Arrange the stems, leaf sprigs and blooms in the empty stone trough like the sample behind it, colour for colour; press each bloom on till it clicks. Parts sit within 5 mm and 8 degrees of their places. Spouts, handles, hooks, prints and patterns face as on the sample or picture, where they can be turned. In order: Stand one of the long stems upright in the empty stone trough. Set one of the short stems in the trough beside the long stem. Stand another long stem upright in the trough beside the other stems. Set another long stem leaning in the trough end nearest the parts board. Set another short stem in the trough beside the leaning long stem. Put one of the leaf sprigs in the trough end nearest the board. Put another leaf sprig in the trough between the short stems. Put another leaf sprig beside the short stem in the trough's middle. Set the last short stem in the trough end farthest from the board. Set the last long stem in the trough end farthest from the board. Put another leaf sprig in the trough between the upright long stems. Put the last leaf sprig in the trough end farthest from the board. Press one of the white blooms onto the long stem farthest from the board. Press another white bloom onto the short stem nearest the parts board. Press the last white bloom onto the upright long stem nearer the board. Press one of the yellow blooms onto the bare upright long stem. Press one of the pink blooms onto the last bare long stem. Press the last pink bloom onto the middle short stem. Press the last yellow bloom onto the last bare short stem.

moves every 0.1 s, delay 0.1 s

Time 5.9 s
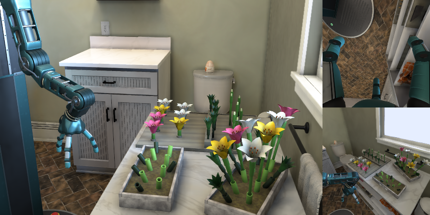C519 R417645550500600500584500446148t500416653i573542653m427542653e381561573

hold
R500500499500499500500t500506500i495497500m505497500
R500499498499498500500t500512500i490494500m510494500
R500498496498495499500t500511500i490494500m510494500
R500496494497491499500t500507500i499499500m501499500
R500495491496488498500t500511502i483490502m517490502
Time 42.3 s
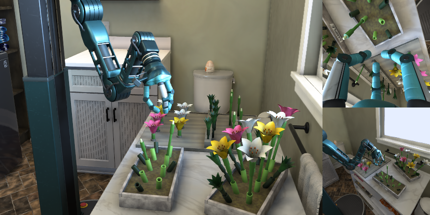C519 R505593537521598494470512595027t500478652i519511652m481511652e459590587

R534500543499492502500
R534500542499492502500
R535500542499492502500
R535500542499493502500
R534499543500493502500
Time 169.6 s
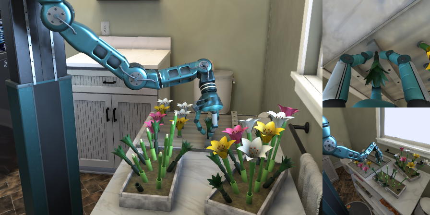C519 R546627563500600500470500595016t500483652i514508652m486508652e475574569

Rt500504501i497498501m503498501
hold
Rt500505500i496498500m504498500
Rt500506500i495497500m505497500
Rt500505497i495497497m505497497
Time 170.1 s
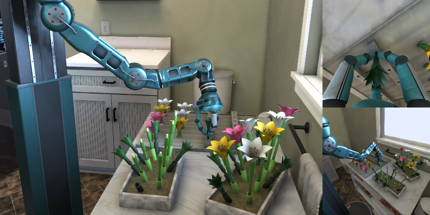C519 R545627563500600500470500595009t500488654i511506654m488507653e475574569

Rt500509495i489494493m511494493
Rt500513492i483490488m516491489
Rm516491490
hold
hold
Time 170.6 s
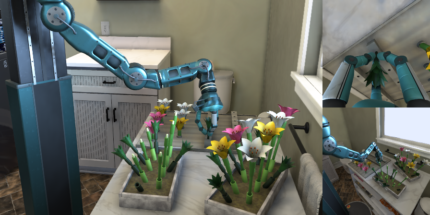C519 R546627563500600500470500595006t500489652i510506652m490506652e475574569

R500495500
R500488500
R500479500
R499473498
R497470491501499499500
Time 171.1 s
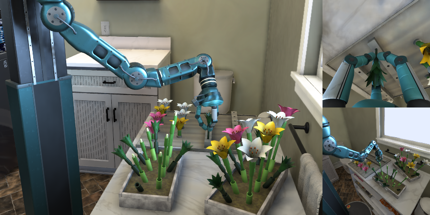C519 R545619563500600500470500595006t500489652i509505652m490506652e476573569

R495470481502499497500
R491471468503497494500
R487471459503496492500
R482472454504496491500
R480474453505496490500
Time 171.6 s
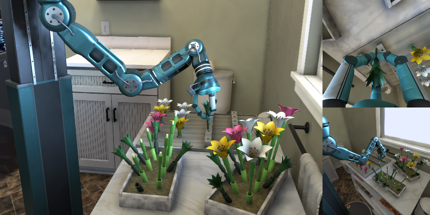C519 R540604546512599506465499594006t500489652i509505652m490506652e470580559

R477477453505497490500
R475478454505497491500
R472480455505497491500
R470482456505498491500
R467485457506499492500
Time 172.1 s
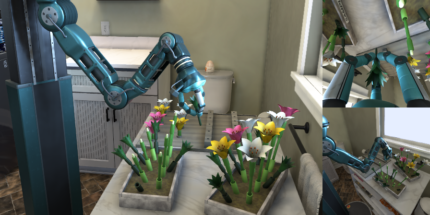C519 R527592521529594516459497591006t500489652i509505652m490506652e460586542

R465487457507499493500
R463491458507500494500
R462494459507500496500
R461498459508501498500
R461502459508502499500
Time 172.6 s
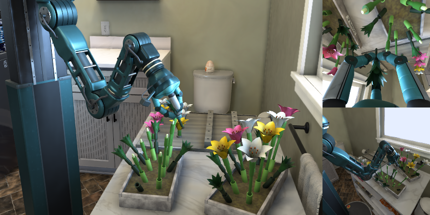C519 R507588499538588529459488590006t500489652i509505652m490506652e448587525

R462507459509502501500
R464510458509502503500
R467514457509503505500
R469518457509503506500
R472521456509502506500
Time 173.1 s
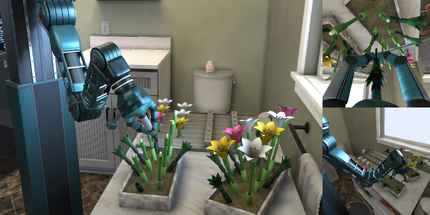C519 R488594477535584542464471589006t500489652i509505652m490506652e438584511

R476523456508502507500
R481524458507502507500
R485524463507501507500
R490522471505501506500
R495520479503501505500
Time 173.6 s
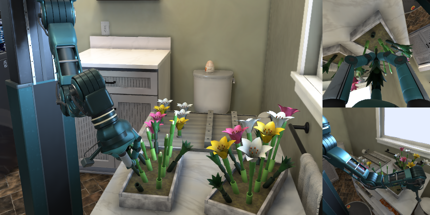C519 R478606456526580554470454583006t500489652i509505652m490506652e435573498

R498515488502501503500
R500510496
R501505500499500501500i485492490
hold
hold
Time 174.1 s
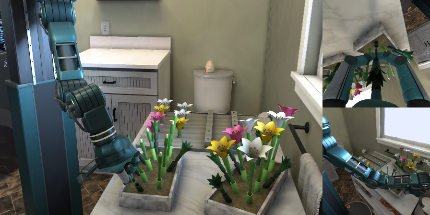C519 R478611453524580555472451583006t500489652i509505652m490506652e436571496

hold
R500502501501501500500
R501504502501503501500
R502507505502505502500
R503510508502506502500
